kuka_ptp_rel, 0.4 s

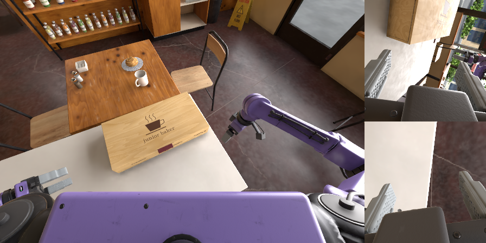R joints 41 66 122 121 -75 -101 42, 399 -234 164, -5 13 -99, 63 -76 -13, 94. L joints 64 126 58 106 17 -75 -32, 202 458 184, 54 -72 -42, 23 -36 90, 94. Torso joints 837. Base. Head 0 60. Camera 116 0 776, 50 0 -87, 0 -100 0

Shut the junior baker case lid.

END
